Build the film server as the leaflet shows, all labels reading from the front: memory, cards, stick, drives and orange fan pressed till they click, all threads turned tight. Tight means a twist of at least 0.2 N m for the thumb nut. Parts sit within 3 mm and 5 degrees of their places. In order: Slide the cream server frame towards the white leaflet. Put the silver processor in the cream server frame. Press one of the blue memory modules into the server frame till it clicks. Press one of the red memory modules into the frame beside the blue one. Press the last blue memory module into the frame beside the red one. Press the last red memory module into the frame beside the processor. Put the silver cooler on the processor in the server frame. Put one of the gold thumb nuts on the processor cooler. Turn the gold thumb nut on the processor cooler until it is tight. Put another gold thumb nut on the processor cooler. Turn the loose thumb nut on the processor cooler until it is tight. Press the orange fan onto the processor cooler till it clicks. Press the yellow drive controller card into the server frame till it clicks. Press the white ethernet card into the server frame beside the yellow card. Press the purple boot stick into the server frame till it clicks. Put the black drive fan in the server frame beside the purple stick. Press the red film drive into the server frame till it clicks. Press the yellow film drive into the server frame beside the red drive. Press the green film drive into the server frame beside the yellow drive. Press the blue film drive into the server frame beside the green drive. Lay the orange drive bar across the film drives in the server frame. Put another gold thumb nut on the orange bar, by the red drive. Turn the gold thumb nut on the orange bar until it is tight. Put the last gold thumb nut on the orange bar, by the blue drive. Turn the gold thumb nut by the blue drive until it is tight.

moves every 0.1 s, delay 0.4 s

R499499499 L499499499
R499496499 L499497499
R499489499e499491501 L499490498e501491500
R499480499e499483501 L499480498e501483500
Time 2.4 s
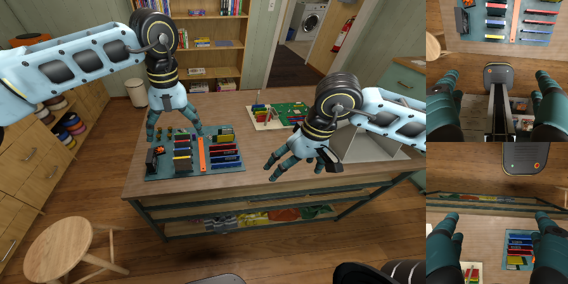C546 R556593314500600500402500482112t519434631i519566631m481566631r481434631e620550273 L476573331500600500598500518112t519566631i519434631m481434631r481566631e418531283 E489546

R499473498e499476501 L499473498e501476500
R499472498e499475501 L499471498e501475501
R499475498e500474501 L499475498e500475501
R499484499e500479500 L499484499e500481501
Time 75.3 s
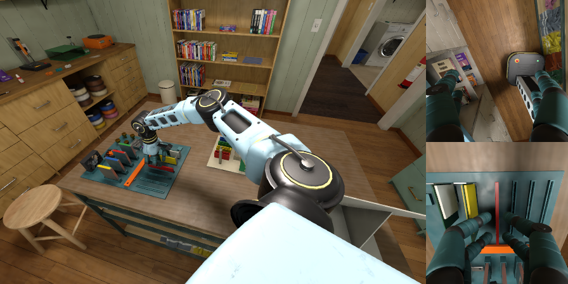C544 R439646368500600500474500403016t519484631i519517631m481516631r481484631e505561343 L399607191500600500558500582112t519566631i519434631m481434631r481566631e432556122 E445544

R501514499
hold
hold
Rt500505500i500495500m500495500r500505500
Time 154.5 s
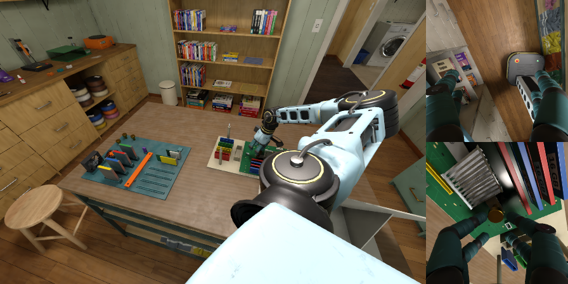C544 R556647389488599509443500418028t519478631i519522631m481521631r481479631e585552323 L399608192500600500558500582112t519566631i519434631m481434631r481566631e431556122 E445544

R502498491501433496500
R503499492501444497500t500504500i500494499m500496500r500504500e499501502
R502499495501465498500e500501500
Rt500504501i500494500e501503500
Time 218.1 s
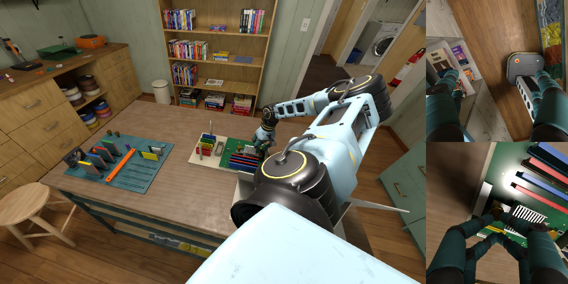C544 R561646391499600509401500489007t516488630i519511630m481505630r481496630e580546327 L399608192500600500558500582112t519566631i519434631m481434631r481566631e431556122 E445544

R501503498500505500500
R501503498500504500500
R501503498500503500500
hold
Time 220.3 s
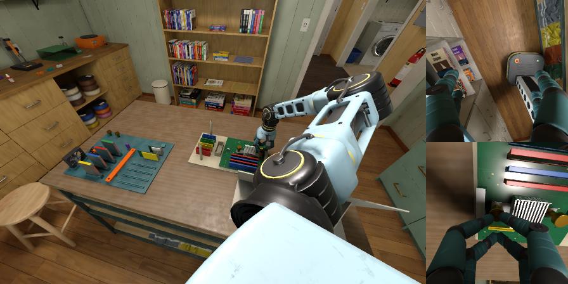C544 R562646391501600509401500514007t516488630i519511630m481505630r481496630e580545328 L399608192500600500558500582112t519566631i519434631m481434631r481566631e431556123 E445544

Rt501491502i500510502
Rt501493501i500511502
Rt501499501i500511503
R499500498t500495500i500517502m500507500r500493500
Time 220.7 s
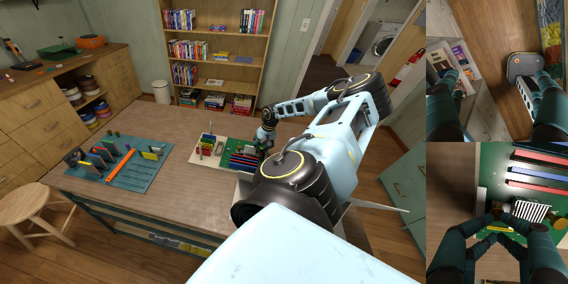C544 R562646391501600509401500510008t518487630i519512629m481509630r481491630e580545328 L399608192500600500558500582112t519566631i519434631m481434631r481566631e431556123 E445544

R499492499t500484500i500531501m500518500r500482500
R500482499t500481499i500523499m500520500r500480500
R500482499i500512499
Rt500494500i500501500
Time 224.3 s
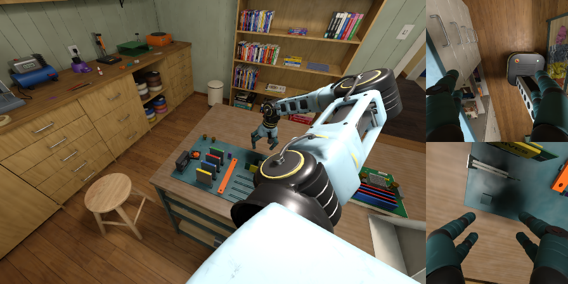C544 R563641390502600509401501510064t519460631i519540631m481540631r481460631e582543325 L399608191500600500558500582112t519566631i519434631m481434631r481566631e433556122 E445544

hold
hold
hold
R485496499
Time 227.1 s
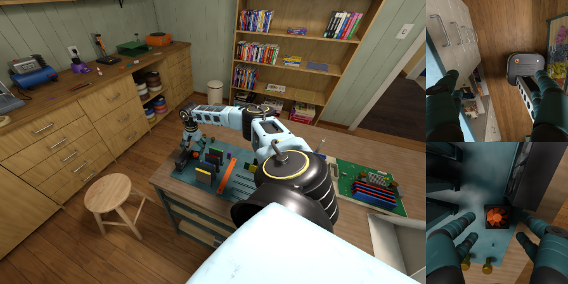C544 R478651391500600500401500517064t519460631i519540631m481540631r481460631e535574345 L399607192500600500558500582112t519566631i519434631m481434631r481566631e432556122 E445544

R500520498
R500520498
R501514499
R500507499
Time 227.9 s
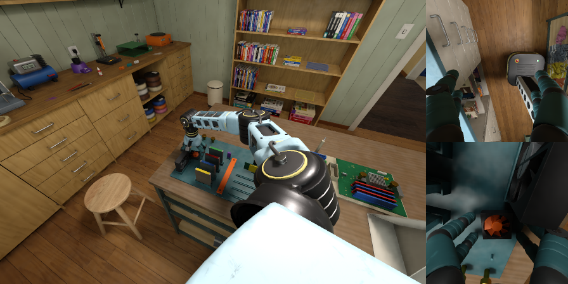C544 R478658391500600500401500517064t519460631i519540631m481540631r481460631e533577344 L399607192500600500558500582112t519566631i519434631m481434631r481566631e432556122 E445544

hold
Rt500512500i500488500m500488500r500512500
Rt500503499i500496499m500496499r500504499
Rt500512496i500481495m500481495r500518495
Rt500522493i500466488m500466488r500533488
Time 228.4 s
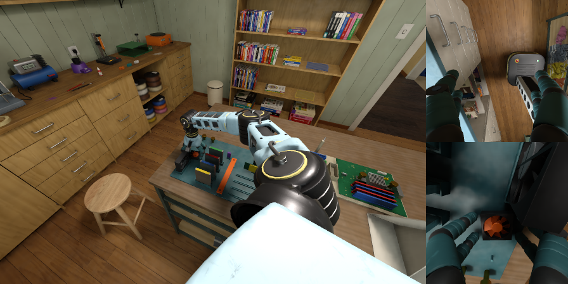C544 R478658391500600500401500516048t519469632i519533631m481532631r481467631e533577344 L399607192500600500558500582112t519566631i519434631m481434631r481566631e432556122 E445544

Rt500527490i500460483m500460483r500539483
Rt500526491
hold
Ri500460483
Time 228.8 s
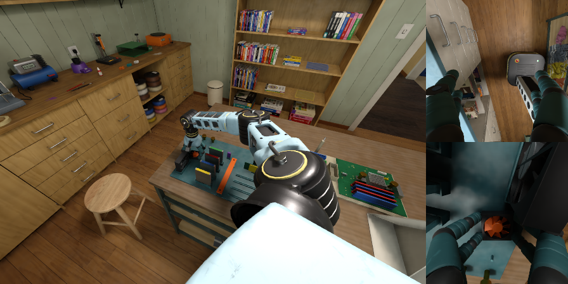C544 R478658391500600500401500516044t519471631i519531631m481531631r481470631e533577344 L399607192500600500558500582112t519566631i519434631m481434631r481566631e432556122 E445544

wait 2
R501483499
R501466499
R504445499
R510434499
R529436497
R549447495499501500500
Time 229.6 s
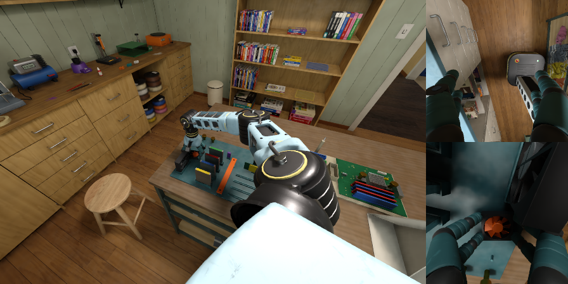C544 R478656391500600500401500516043t519471630i519531631m481530631r481471631e535576345 L399607192500600500558500582112t519566631i519434631m481434631r481566631e432556122 E445544

R567466494499502500500
R577483493499503500500
R581494492499503500500
R582500492499503500500
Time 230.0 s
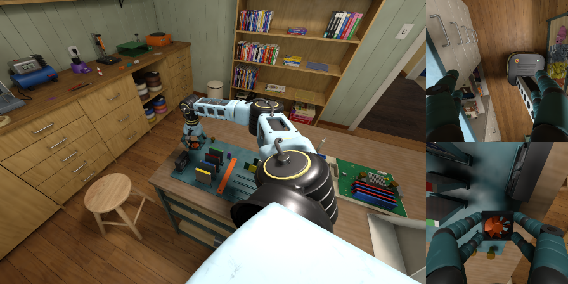C544 R483636390500600501401500516043t519471630i519531631m481530631r481471631e547567345 L399607192500600500558500582112t519566631i519434631m481434631r481566631e432556122 E445544

R582505492499503500500
R582509492500503499500
R581511492500503499500e531471472
R581512492500503500500e526477474
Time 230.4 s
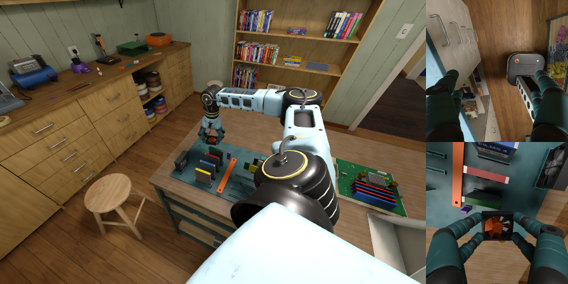C544 R507630388499600500402499519043t519471630i519531631m481530631r481471631e566555339 L399607192500600500558500582112t519566631i519434631m481434631r481566631e431556122 E445544

R580513492499503500500e522483476
R581513492500503500500
R580513492500503499500
R578512493500503499500
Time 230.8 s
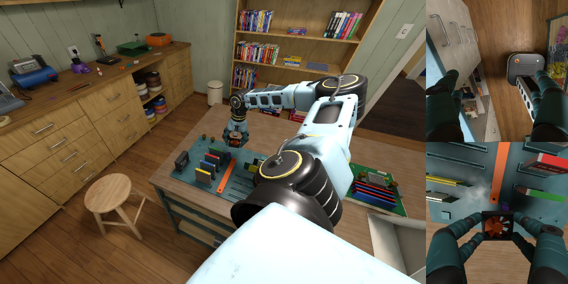C544 R534633386500600501403500523043t519471630i519531631m481530631r481471631e578545330 L399607192500600500558500582112t519566631i519434631m481434631r481566631e431556122 E445544

R568511493
R555508495500502500500
R535505496
hold
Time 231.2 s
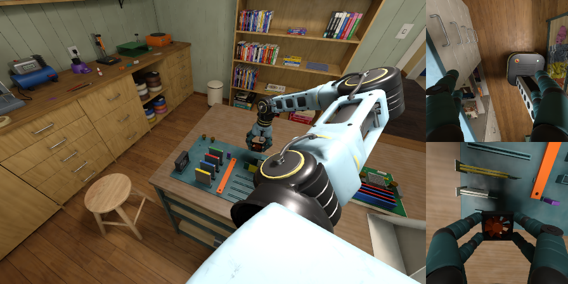C544 R561638383499600500403499526043t519471630i519531631m481530631r481471631e583540323 L399608192500600500558500582112t519566631i519434631m481434631r481566631e431556122 E445544

hold
R501499499500500499500
hold
hold
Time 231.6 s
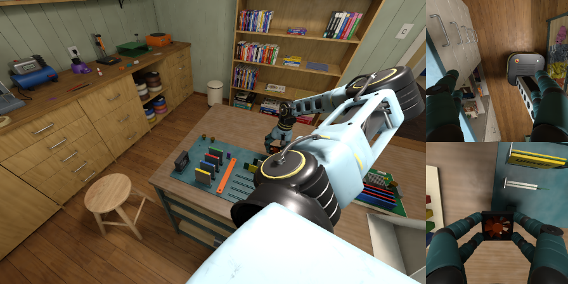C544 R578641382499600500404499528043t519471630i519531631m481530631r481471631e584540321 L399607192500600500558500582112t519566631i519434631m481434631r481566631e431556122 E445544

B497499499
B490496497
B480491493
R503500499 B469486489
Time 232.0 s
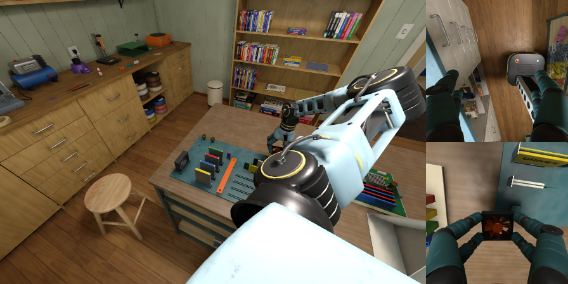C544 R579641382499600500404499528043t519471630i519531631m481530631r481471631e585540321 L399608192500600500558500582112t519566631i519434631m481434631r481566631e431556122 E445544

B459482485
B451480483
B445477481
B441475480
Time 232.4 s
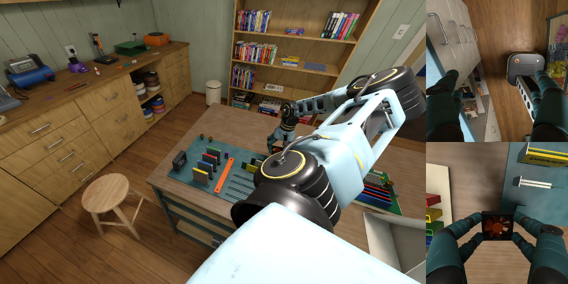C544 R580641382500600500404500528043t519471630i519531631m481530631r481471631e590540319 L400608191500600500558500582112t519566631i519434631m481434631r481566631e435556122 E445544

B439475479
B439475479
B442476479
B446478481
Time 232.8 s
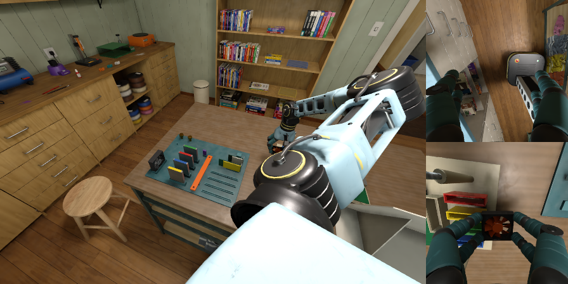C544 R579641382500600500404500528043t519471630i519531631m481530631r481471631e589540319 L399607192500600500558500582112t519566631i519434631m481434631r481566631e434556122 E445544

B452480483
B460483486
B470487489
B480491493
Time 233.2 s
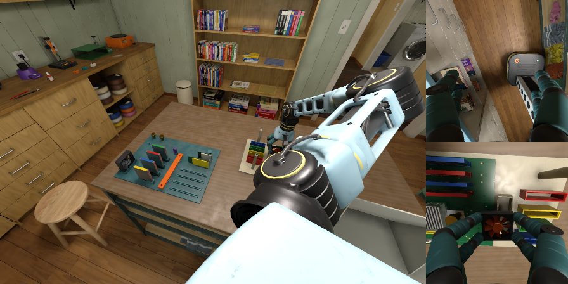C544 R578641382499600500404499528043t519471630i519531631m481530631r481471631e587540320 L398607192499600500558500582112t519566631i519434631m481434631r481566631e432556122 E445544

B491496497
Rt500524492i500460482m500460482r500537484
hold
hold
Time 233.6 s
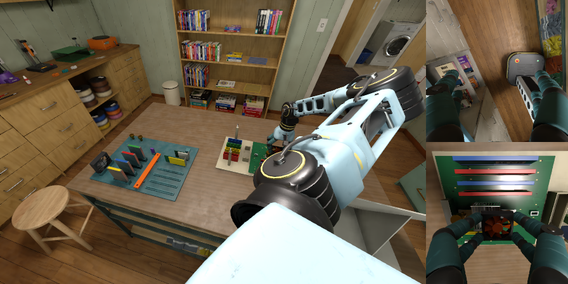C544 R578641382499600500404499528043t519471630i519531631m481530631r481471631e584540321 L398607192499600500558500582112t519566631i519434631m481434631r481566631e430557123 E445544

hold
hold
R504506499
R505510499
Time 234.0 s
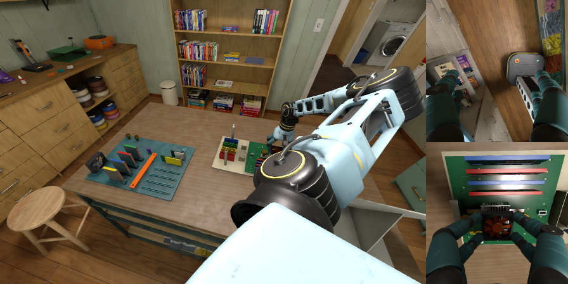C544 R579641382500600500404500528043t519471630i519531631m481530631r481471631e585540321 L399608192500600500558500582112t519566631i519434631m481434631r481566631e432556122 E445544

R504510498
hold
R501501499
hold
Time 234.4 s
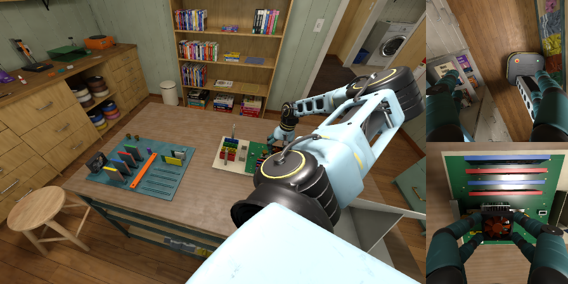C544 R579642382499600500404499528043t519471630i519531631m481530631r481471631e584541321 L399607192500600500558500582112t519566631i519434631m481434631r481566631e431556122 E445544

hold
R500500499
R500502499502500500500
R500504499
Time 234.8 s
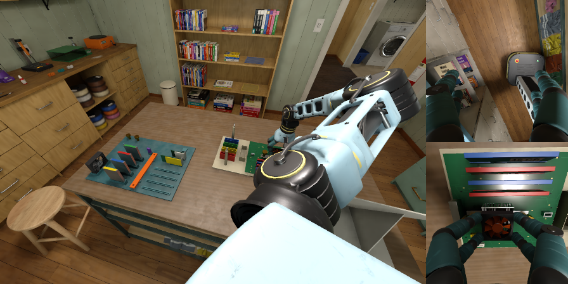C544 R580644382499600500404500528043t519471630i519531631m481530631r481471631e584542322 L399607192500600500558500582112t519566631i519434631m481434631r481566631e431556122 E445544

R500505499
R499506499
R499506499
R500506499
R501506499
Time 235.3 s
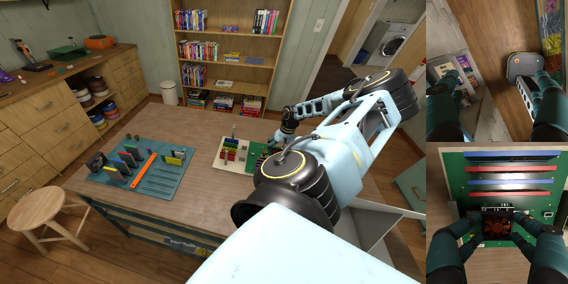C544 R580645382500600501404499528043t519471630i519531631m481530631r481471631e584542322 L399608192500600500558500582112t519566631i519434631m481434631r481566631e431556122 E445544

R501506499
R501508500
R500510500
R500512500
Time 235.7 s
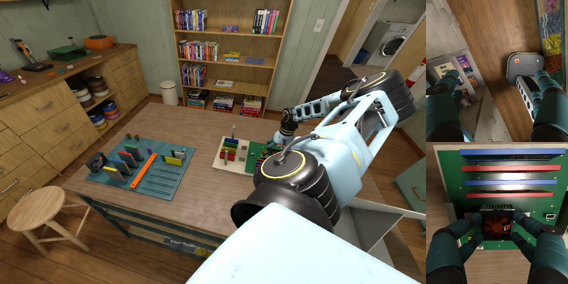C544 R580647382499600502404499528043t519471630i519531631m481530631r481471631e584543323 L399608192500600500558500582112t519566631i519434631m481434631r481566631e431556122 E445544

R501513500
R501515500t500525491i500461483m500461483r500538483
R501517500
R501519500
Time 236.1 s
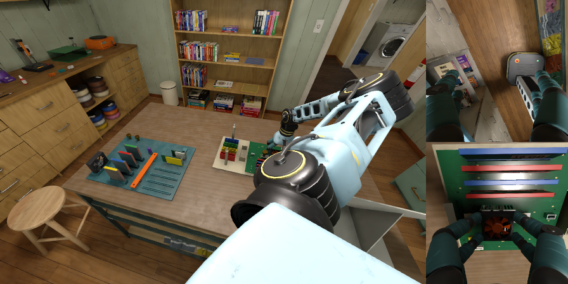C544 R580648383500600502404499528043t519471630i519530631m481530631r481471631e584543324 L399608192500600500558500582112t519566631i519434631m481434631r481566631e432557123 E445544

R502502503
R502502503499500500500
L502498504
hold
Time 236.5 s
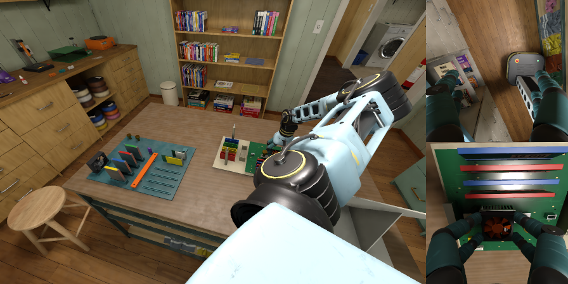C544 R581648384499600503404499528043t519472629i519531630m481530631r481471630e584544326 L399608192500600501558500582112t519566631i519434631m481434631r481566631e432557124 E445544

hold
hold
hold
Rt500519495i500469490m500469490r500529490
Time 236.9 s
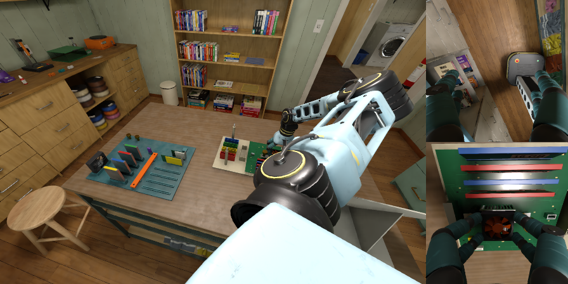C544 R580647383499600502404499528043t519472629i519531630m481530631r481471630e583543324 L399608192500600500558500582112t519566631i519434631m481434631r481566631e431557123 E445544

Rt500507499i500489498m500489498r500510498
Rt500499500i500501500m500501500r500499500
R501503502t500497500i500503500m500503500r500497500
Rt500495500i500504500m500504500r500495500
Rt500492501i500506500m500506500r500492500
Rm500505500
Ri500502501m500502501r500496501
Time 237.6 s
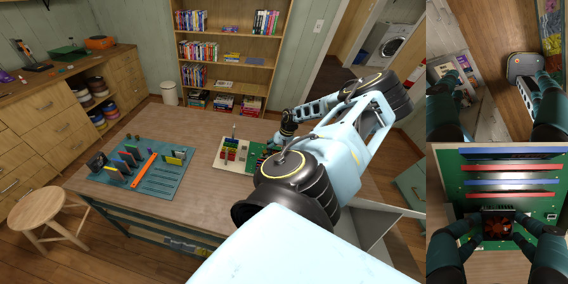C544 R580648383499600502404499528048t519470630i519534631m481533631r481469630e583543324 L399608192500600500558500582112t519566631i519434631m481434631r481566631e431557123 E445544

R499496499m500501500
R496485499500499500500i500499500
R489473499500496500500
R469469498500488500500
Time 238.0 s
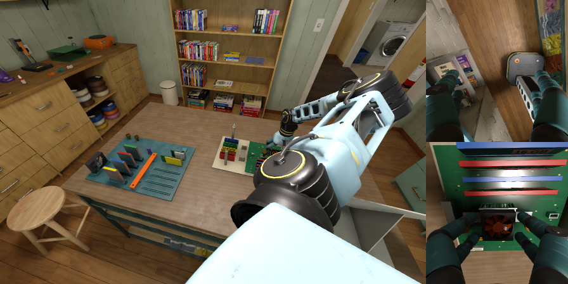C544 R580648383499600502404499528061t519462631i519539631m481538631r481462631e583543323 L399607192500600500558500582112t519566631i519434631m481434631r481566631e431556122 E445544

R447470496500480500500t500506500i500494500m500494500r500506500
R431474495500475499500t500512500i500488500m500488500r500512500e497493501
R424476495500472499500t500512500i500488500m500488500r500512499
R422476496500471500500t500512500i500488500m500488500r500512500
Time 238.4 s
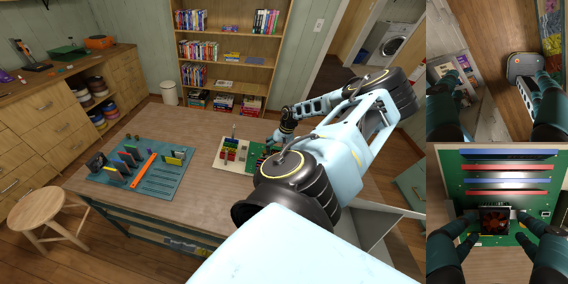C544 R576642382499600502403499523060t519462631i519538631m481538631r481462631e584540321 L399607192500600500558500582112t519566631i519434631m481434631r481566631e431556122 E445544

R422477496499471500500t500511500i500488500m500488500r500512500
R422477496499471500500t500503500i500494499m500494499r500506499
R421479495499472500500t500511497i500482494m500482494r500518494
R421485495500471500500t500502500i500496499m500496499r500505499
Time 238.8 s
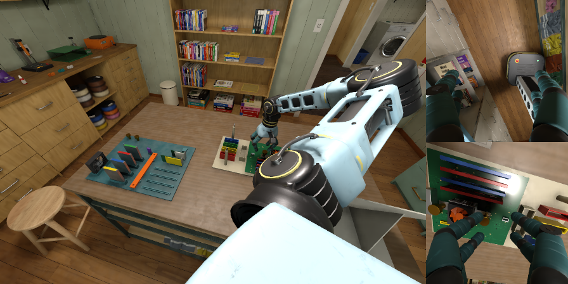C544 R552633381500600502400500493035t519475631i519526631m481526631r481474631e582538323 L399607192500600500558500582112t519566631i519434631m481434631r481566631e431556123 E445544

R420492495500471500500t500511496i500484494m500484494r500516494
R420501495500470501500t500497501i500505502m500504502r500496502
R420507495500471501500t500506498i500492497m500491497r500509497
R420512495500471501500t500495503i500509504m500508504r500491504
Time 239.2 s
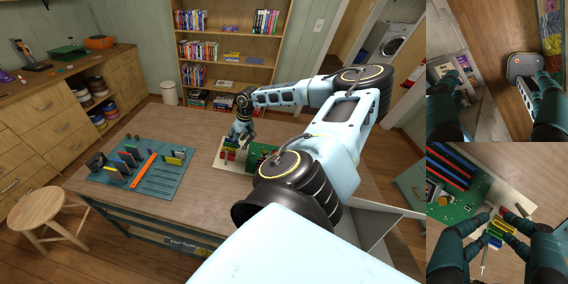C544 R526626380501600501408501460011t519485629i519512628m481513628r481488628e577543330 L399607192500600500558500582112t519566631i519434631m481434631r481566631e431556122 E445544

R420515495500471500500m500507503e442544524
R421517495500471500500t500495502
R421517495500471500500r500496501
R421517494500471500500
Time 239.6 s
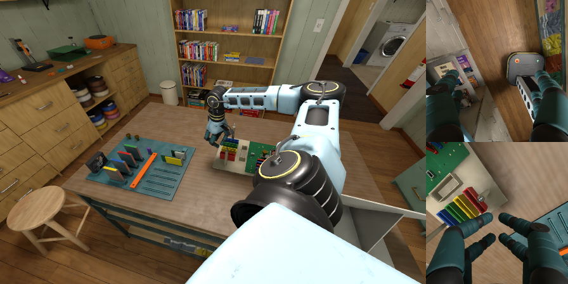C544 R499628379500600501427501432005t519488629i519509628m481509628r481491628e563557340 L399607192500600500558500582112t519566631i519434631m481434631r481566631e431556122 E445544

R425519494500472500500
R441523495501478501500
R461527497501485501500
R481521499501492501500
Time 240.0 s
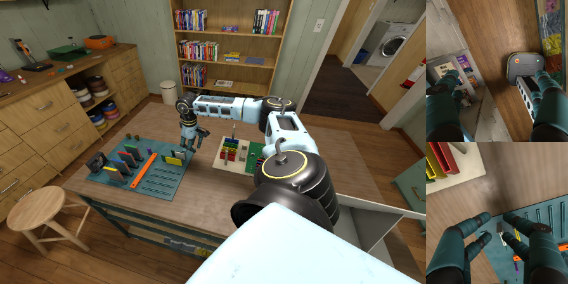C544 R472634378501600499454500411018t519483631i519517631m481516631r481483631e541570346 L399608192500600500558500582112t519566631i519434631m481434631r481566631e432556122 E445544

R494512500
hold
hold
hold
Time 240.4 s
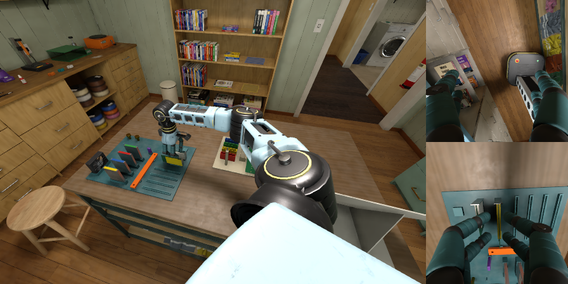C544 R456641376501600499474499404018t519483631i519517631m481517631r481483631e525576344 L399608191500600500558500582112t519566631i519434631m481434631r481566631e432557122 E445544

hold
hold
hold
hold
hold
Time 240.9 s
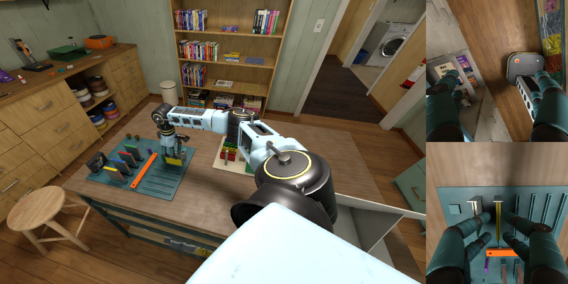C544 R456643377500600500474500403018t519483631i519517631m481517631r481483631e524577344 L399608192500600500558500582112t519566631i519434631m481434631r481566631e432556122 E445544

R501506499
R501512498501500501500
R501517498
R501517499
R501513499
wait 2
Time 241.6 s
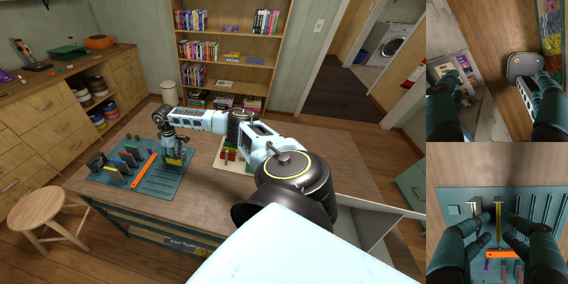C544 R456645376500600500474500403018t519483631i519517631m481517631r481483631e524578344 L399608192500600500558500582112t519566631i519434631m481434631r481566631e432556122 E445544

Rt500505500i500495500m500495500r500505500
hold
R501499500t500505500i500495500r500505500
Rt500505500i500495500m500495500r500505500
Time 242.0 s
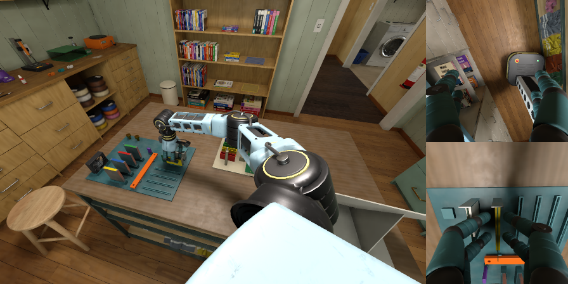C544 R456649376500600500474500403018t519483631i519517631m481517631r481483631e524579343 L399608192500600500558500582112t519566631i519434631m481434631r481566631e432556122 E445544

Rt500505500i500495500m500495500r500505500
Rt500503500i500497500m500495500r500505500
Rt500505497i500491496m500492496r500508496
Rt500515492i500477487m500478488r500522488
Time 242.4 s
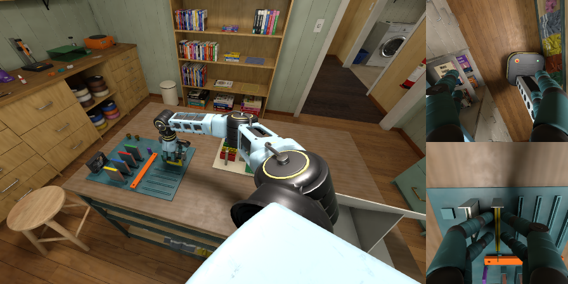C544 R456649376500600500474500403008t519488631i519512631m481512631r481488631e524579343 L399608192500600500558500582112t519566631i519434631m481434631r481566631e432556122 E445544

Rt500523486i500466476m500467477r500533477
Rt500524485i500464474m500465475r500534475
Rt500523486i500465475
hold
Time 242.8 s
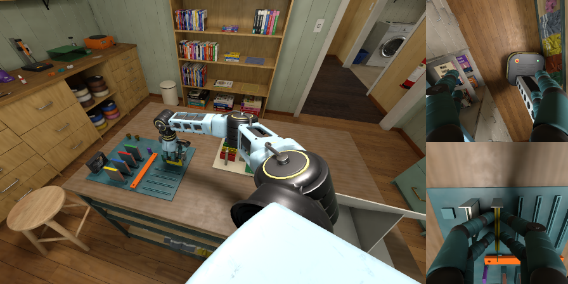C544 R456649376500600500474500403004t519490631i519510631m481510631r481490631e524579343 L399608192500600500558500582112t519566631i519434631m481434631r481566631e432556122 E445544

hold
R504485500
R509470501
R524456503
R540451504
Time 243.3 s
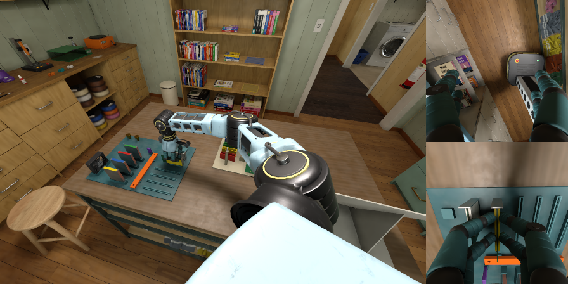C544 R456649376500600500474500403001t519492630i519509631m481509631r481492630e524579343 L399608192500600500558500582112t519566631i519434631m481434631r481566631e432556122 E445544

R555452506
R565457507
R570463508
R573467508499501499500
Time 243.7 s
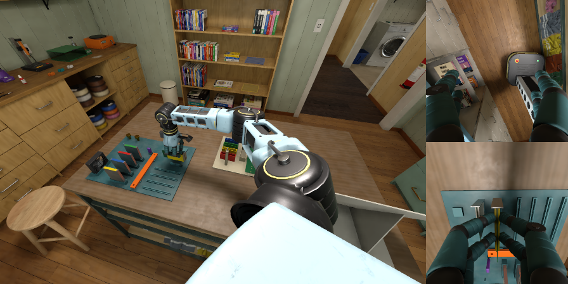C544 R462637377499600501474501403001t519492630i519509631m481509631r481492630e532574345 L399608191500600500558500582112t519566631i519434631m481434631r481566631e432556122 E445544

R573468508
R574470508
R575477508
R577486508
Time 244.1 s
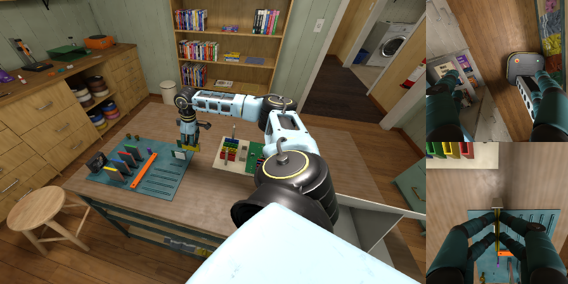C544 R483624380499600501474501403001t519492630i519509631m481509631r481492630e552564344 L399608192500600500558500582112t519566631i519434631m481434631r481566631e432556122 E445544

R578498509
R578507509e532473472
R577513509
R578516509
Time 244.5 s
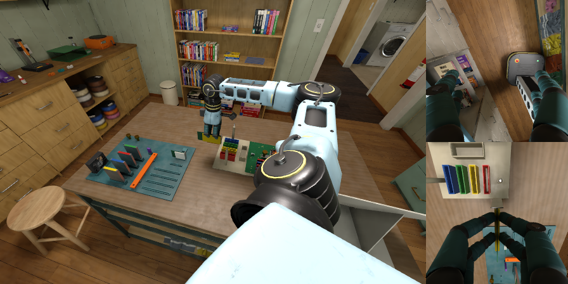C544 R508616383499600501474501404001t519492630i519509631m481509631r481492630e569551337 L399608192500600500558500582112t519566631i519434631m481434631r481566631e431556122 E445544

R578516509500501499500
R578516508
R577516508
R577516509e509501490
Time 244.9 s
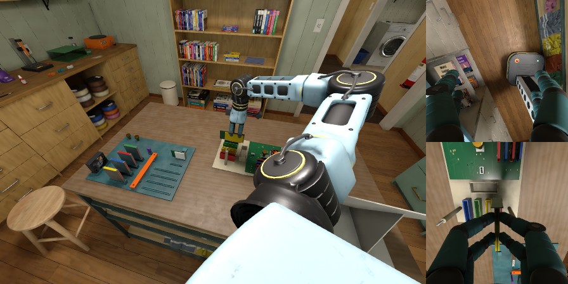C544 R534620386499600500474500404001t519492630i519509631m481509631r481492630e579543328 L399608192500600500558500582112t519566631i519434631m481434631r481566631e431556122 E445544

R577516509
R576518509
R574523508
R568529507
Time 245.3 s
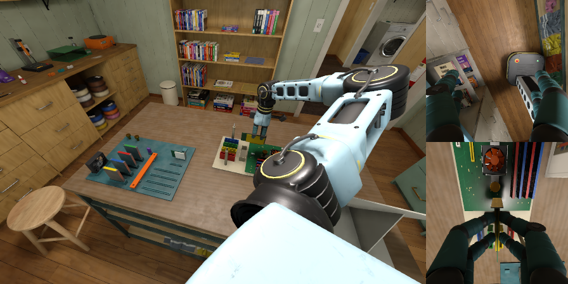C544 R559626389499600500473500404001t519492630i519509631m481509631r481492630e582540323 L399608192500600500558500582112t519566631i519434631m481434631r481566631e431556122 E445544

R551534506501501499500
R532535504
R515525502t500522488m500465475
hold
